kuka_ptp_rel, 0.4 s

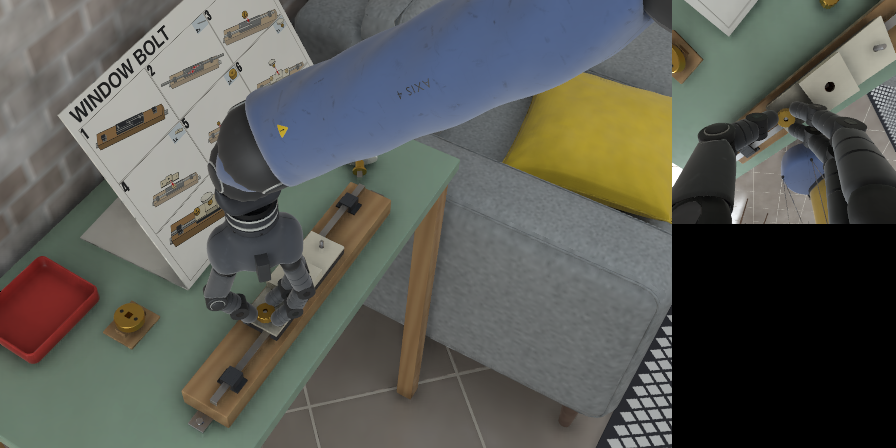R joints -28 143 -12 101 -31 35 -76, 677 -660 68, 0 0 -100, -89 -46 0, 13, tips 0 -19 176, 15 16 177, -15 17 178. Torso joints 449. Base. Camera 466 -67 992, 12 -62 -77, -98 -19 0

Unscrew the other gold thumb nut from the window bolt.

PTP_REL {A1 -0.65, A2 3.38, A3 -3.88, A4 0.64, A5 6.61, A6 0.74, A7 -38.93}
GRIP(0.1)
